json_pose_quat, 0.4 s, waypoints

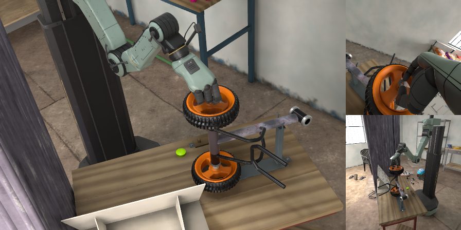R 671 168 1089, 0 18 -98, 100 0 0, 7, tips 22 37 128, 24 72 130, 8 54 77, -14 50 69. Base. Camera 1581 -361 1959, -69 30 -66, 49 86 -12
{"arm": {"position": [0.671, 0.168, 1.089], "rotation": [0.067, -0.704, -0.704, -0.064], "gripper": 0.007, "thumb": [0.022, 0.037, 0.128], "index": [0.024, 0.072, 0.130], "middle": [0.008, 0.054, 0.077], "ring": [-0.014, 0.050, 0.069]}, "base": [0.000, 0.000, 0.000]}

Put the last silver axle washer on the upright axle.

{"arm": {"position": [0.672, 0.168, 1.080], "rotation": [0.067, -0.704, -0.704, -0.065], "gripper": 0.000, "thumb": [0.022, 0.039, 0.127], "index": [0.024, 0.070, 0.129], "ring": [-0.013, 0.050, 0.069]}}
